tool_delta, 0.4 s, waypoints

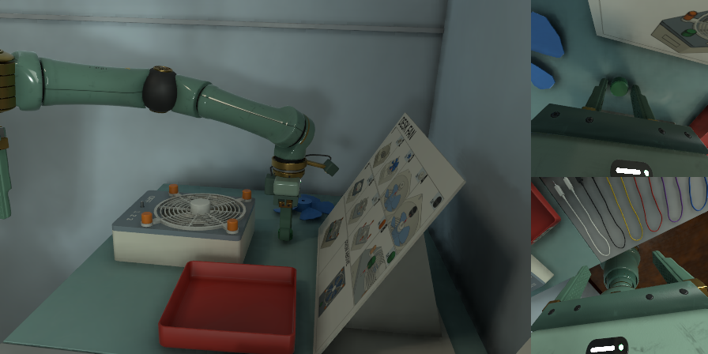R -293 191 401, 0 100 0, -37 0 -93, 110. L 55 405 891, 0 100 0, -12 0 -99, 42. Base. Camera 1205, 1 31 95, 100 -3 0

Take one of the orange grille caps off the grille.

R500500500500500500500 L468493437500500500497 B500500500
